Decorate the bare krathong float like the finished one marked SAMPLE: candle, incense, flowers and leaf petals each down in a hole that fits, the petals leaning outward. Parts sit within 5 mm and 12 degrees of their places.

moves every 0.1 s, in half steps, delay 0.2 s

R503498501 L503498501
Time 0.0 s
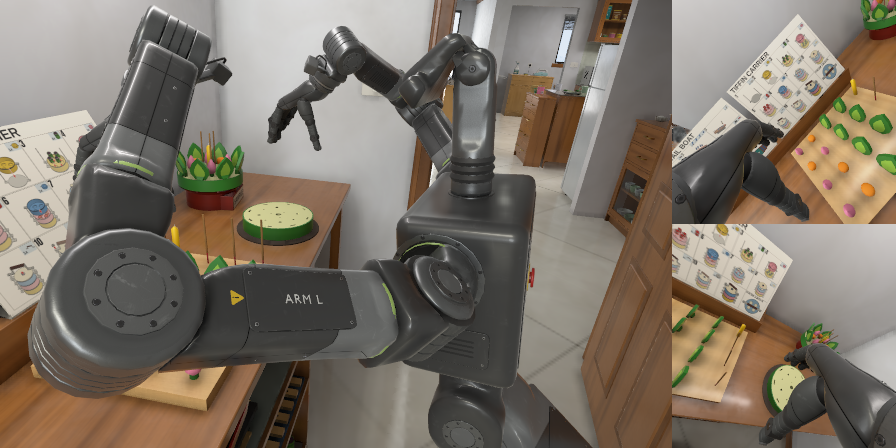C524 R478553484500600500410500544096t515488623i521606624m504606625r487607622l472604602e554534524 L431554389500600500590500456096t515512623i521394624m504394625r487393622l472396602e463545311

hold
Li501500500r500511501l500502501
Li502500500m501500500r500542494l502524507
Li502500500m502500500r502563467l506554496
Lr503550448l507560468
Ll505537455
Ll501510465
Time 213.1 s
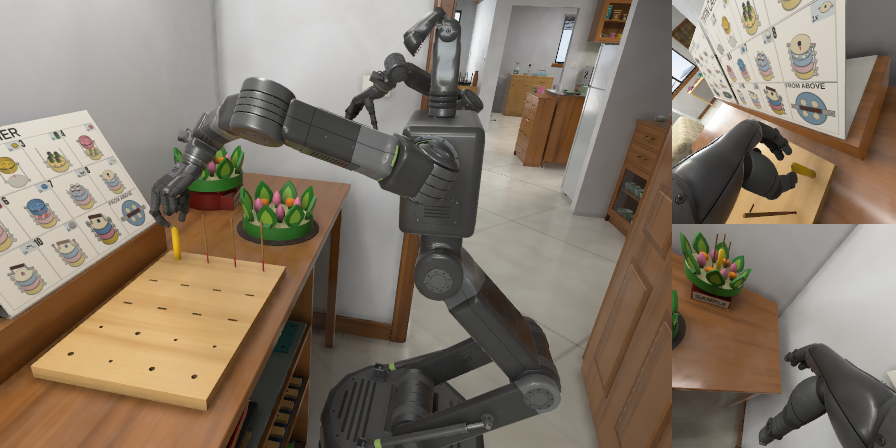C524 R525565615500600500419500559096t515488623i521606624m504606625r487607622l472604602e614547623 L408602478500600500570500571025t515473625i524433625m506433625r490460566l479461559e469530433

L499544498t500496500i500502500m500503500
L499528498t500494500i500505500m500505500
L502510499t500494500m500505500
Lt500494500i500505500m500505500
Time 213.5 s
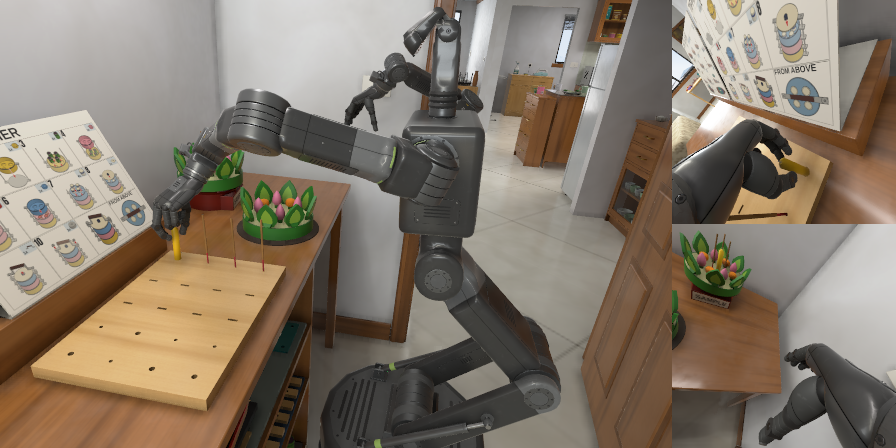C524 R525565615500600500419500559096t515488623i521606624m504606625r487607622l472604602e614547623 L409611478500600500570500571019t515470625i524435625m506436625r490460566l479461559e468535433

Lt500495500i500505500m500505500
Lt500495500i500505500m500505500
Lt499500499i500505500m500500499
Lt500495498i499501499m500502498
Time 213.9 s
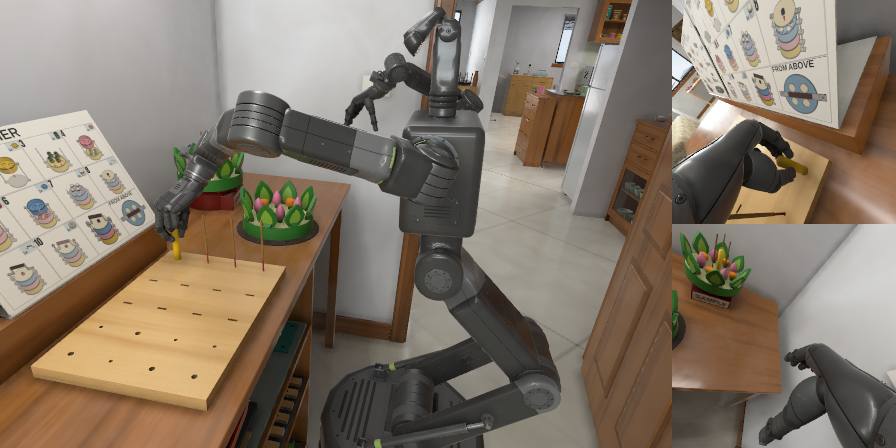C524 R525565615500600500419500559096t515488623i521606624m504606625r487607622l472604602e614547623 L409611478500600500570500571010t516466625i524441626m506440626r490460566l479461559e468535433

Lt500489497i499503499m500505498r500500498l500500499
Lt502486496i499503498m500506498r500500497l501500497
L501494497r500500497
L501470497t501489496i499505498r500500497l501499497
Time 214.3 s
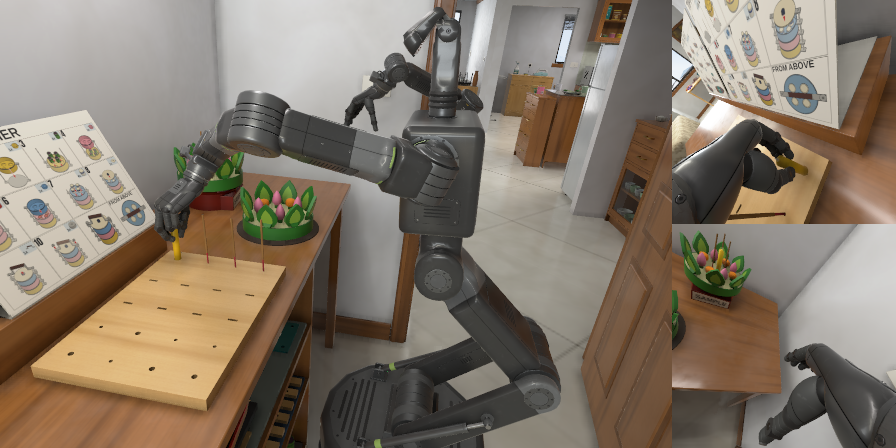C524 R525565615500600500419500559096t515488623i521606624m504606625r487607622l472604602e614547623 L409611478500600500570500571008t515464625i524442625m506440626r490460564l479461557e468535433

L504440502t501490497r500500497
L520412523500502500500r500500497l500500498e516450506
L539404548500506500500r500500497l500500498e518444519
L562418576498508501500e515448538
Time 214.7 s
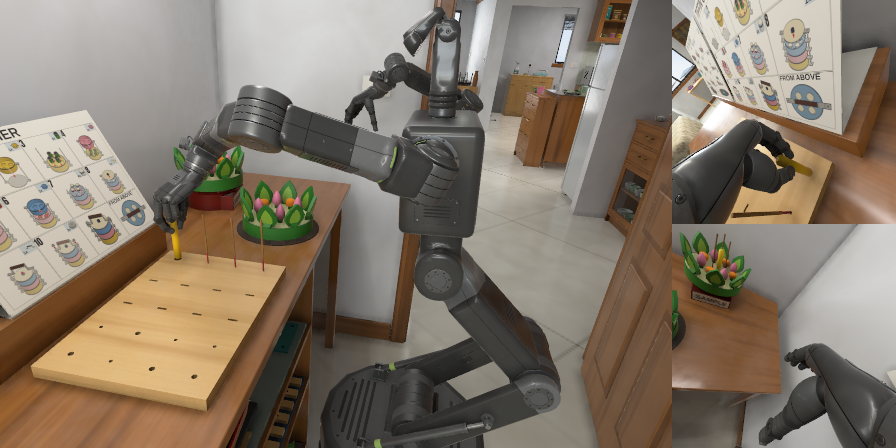C524 R525565614500600500419500559096t515488623i521606624m504606625r487607622l472604602e614547623 L411598481500600500571500571008t515464624i524442625m506440626r490460560l479460555e469530433

L576444593497510499500t501489496m500507497r500499497l500499498e512462550
L582464602497512499500t501487496i498506498l500499498e510468563
L584474605500512500500t501486495i498507498m500508497e510476570
L586480604500512500500t501490497i499505499m499506498r500499499l500499499e513480573
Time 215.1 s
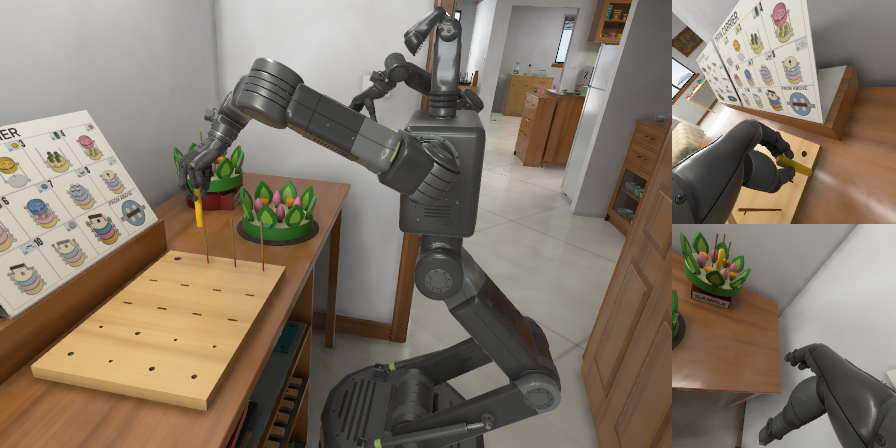C524 R525565615500600500419500559096t515488623i521606624m504606625r487607622l472604602e615546623 L426588499499600499576501565008t515464624i524442625m506441625r490459557l478459552e472521442

L587478606500512500500e514484579
L587476606500512500500i499505498r500499499e520484588
L588480607499512498500r499499499e525488592
L587490606499512498500e522504591
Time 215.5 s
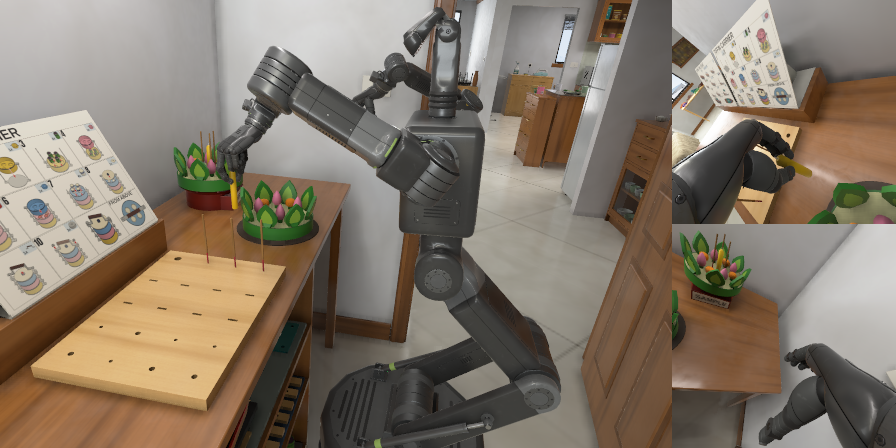C524 R525565615499600500419500559096t515488623i521606624m504606625r487607622l472604602e614546623 L441584518499600499580502560008t515464624i524442626m506441626r490458557l478458551e475517458

L584502601500512500500e509536585
L572534587500512500500e490576576
L553564566500508500500e484598566
L530570538t501487496i499506498m500507497r500499500e483590543
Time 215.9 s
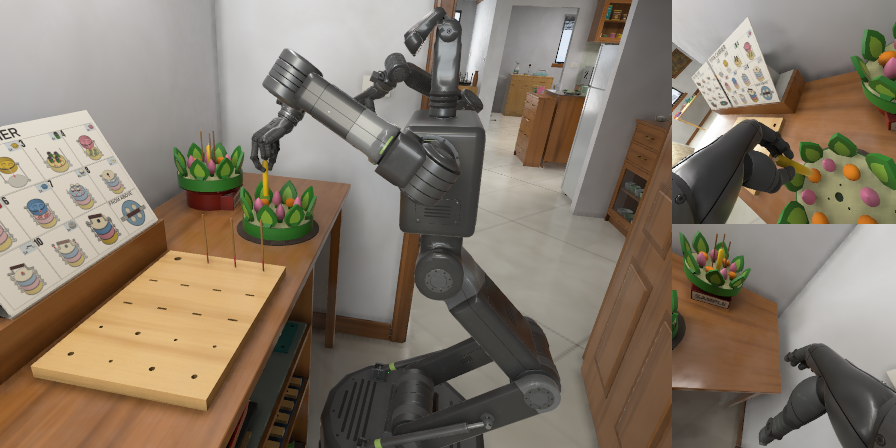C524 R525565615500600500419500559096t515488623i521606624m504606625r487607622l472604602e614547624 L458585539499600497585503553008t515464624i524442625m505441626r489458556l478458551e477524475

L513558513t501490497i499505499m500506498
L502530499
Li499505498
hold
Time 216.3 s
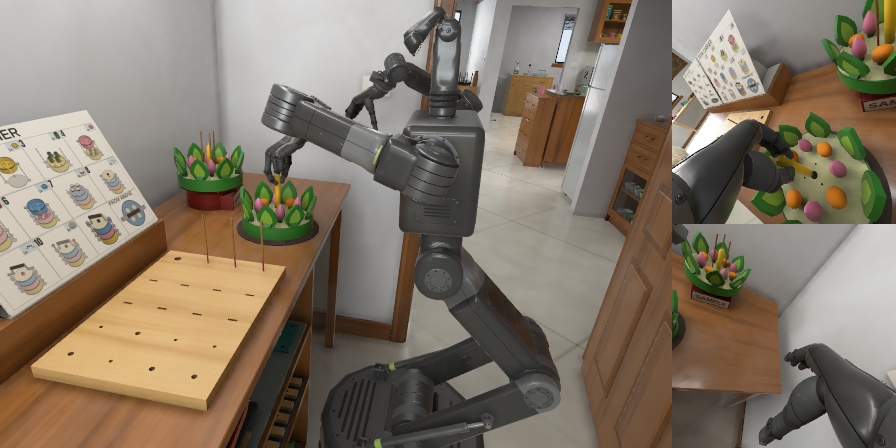C524 R525565614500600500419500559096t515488623i521606624m504606625r487607622l472604602e614546624 L462597544499600498586502551008t516464624i524441626m505441626r490457556l478458551e475536480

L502498499500502500500
hold
L499498498
hold
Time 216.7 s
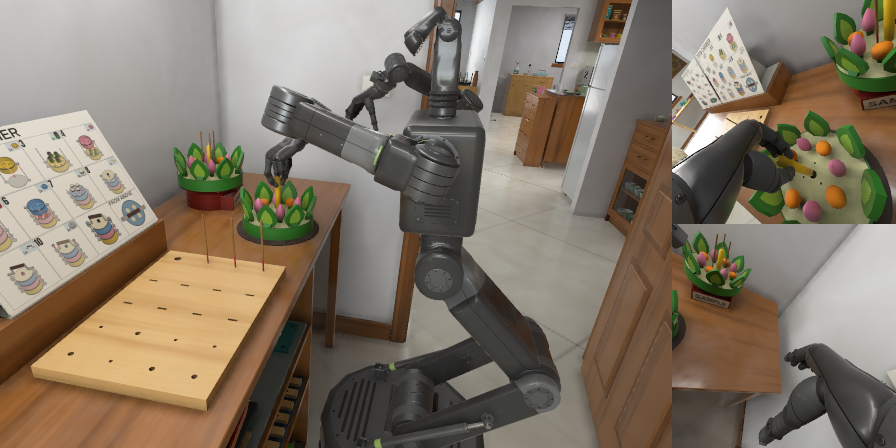C524 R525565615500600500419500559096t515488623i521606624m504606625r487607622l472604602e614546624 L462597544498600498586503551008t516464624i524442625m505441626r490457556l478458551e475536480

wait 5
L501502497
L501506497
L501510494
L501510494e496518501
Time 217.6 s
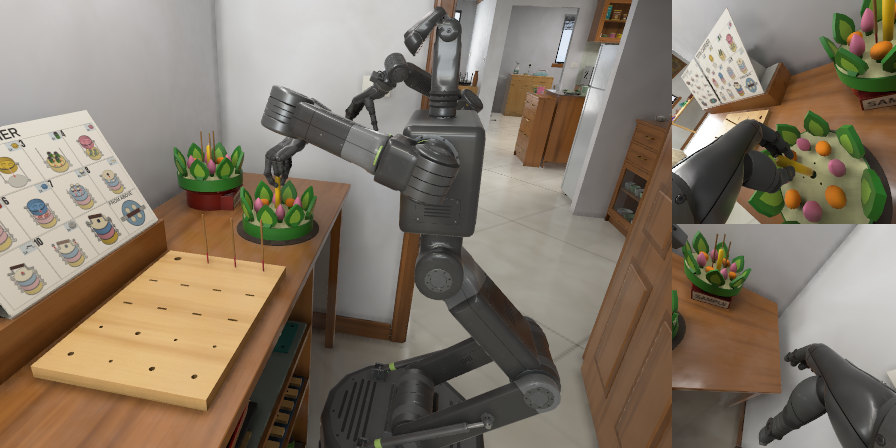C524 R525565615500600500419500559096t515488623i521606624m504606625r487607622l472604602e614546624 L462597544499600498586503551008t516464624i524442625m505441626r490457556l478458551e475537480

L501510494
L501512497
L499512498
L499512498
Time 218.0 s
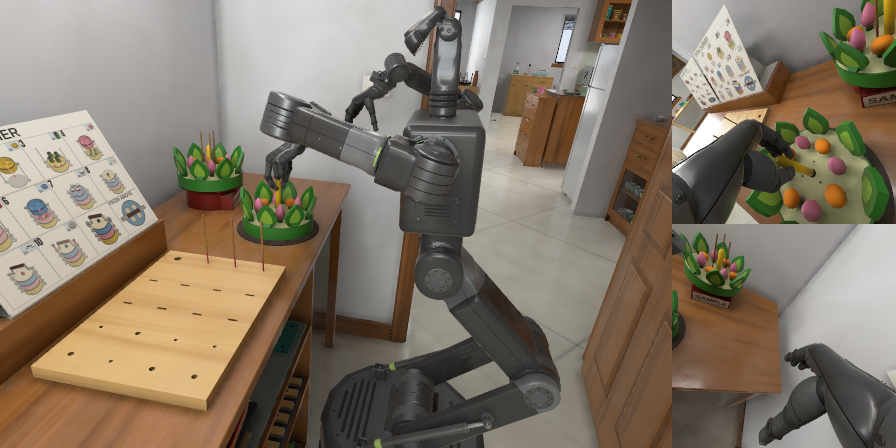C524 R525565615500600500419500559096t515488623i521606624m504606625r487607622l472604602e614546623 L463600543499600498586502551008t516464624i524442625m505441626r490457556l478458551e474540480

L499510498t500490497m500506497e497520502
L501510497
L502510499
L500510500498500501500
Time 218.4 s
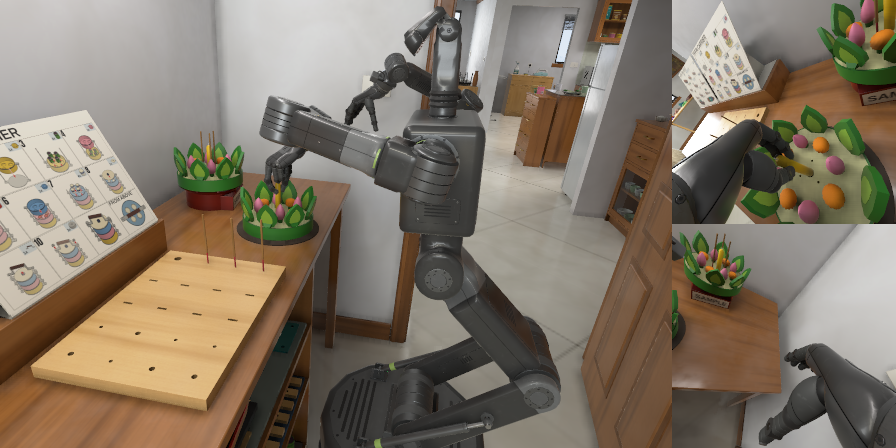C524 R525565615500600500419500559096t515488623i521606624m504606625r487607622l472604602e614547624 L463602543499600498586502551007t515464625i524442625m505441626r490457556l478458551e473543480

L501512502496500501500
L499512503496500501500
L499510503496500501500
L501508502
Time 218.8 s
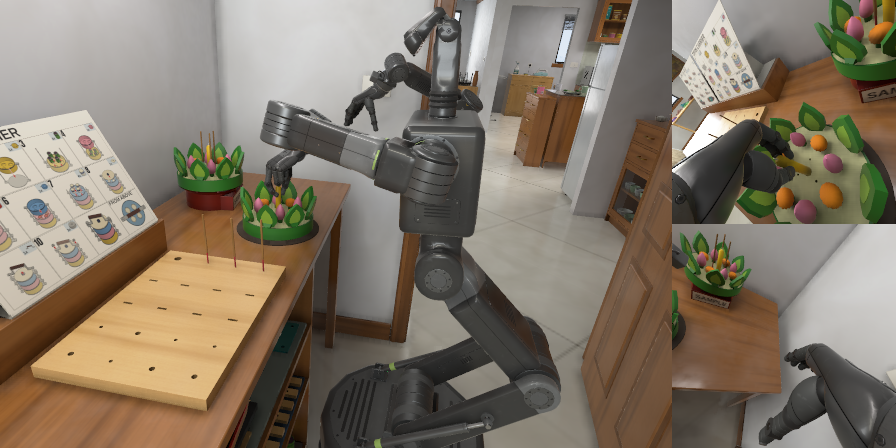C524 R525565615499600500419500559096t515488623i521606624m504606625r487607622l472604602e614547624 L463605544498600495586504551007t515464625i524442625m505441626r490457556l478458551e474544482

hold
hold
L499498498t500488496i499506498m500507497
hold
hold
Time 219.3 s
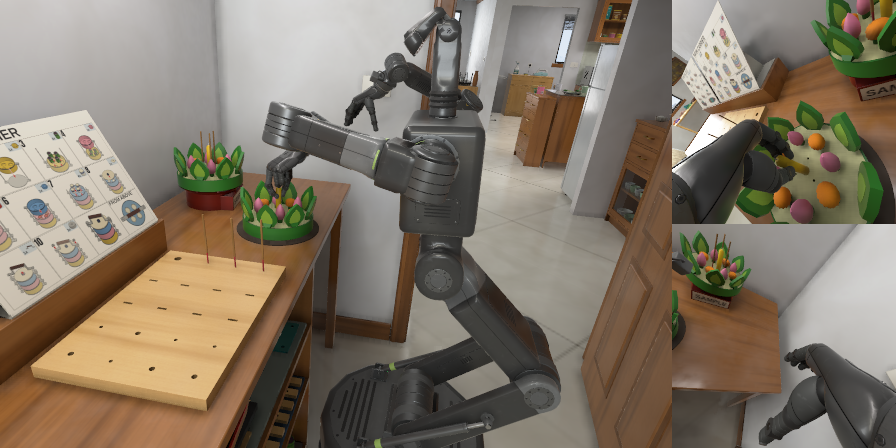C524 R525565615499600500419500559096t515488623i521606624m504606625r487607622l472604602e614547624 L463605544498600494586505551007t515464625i524442625m505441625r490457556l478458551e474545483

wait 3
L499498496t500492498i499504499m500504498
Lt500498500i500501500m500501500
Lt500501500i500499500m500499500
Lt500501500i500498500m500499500
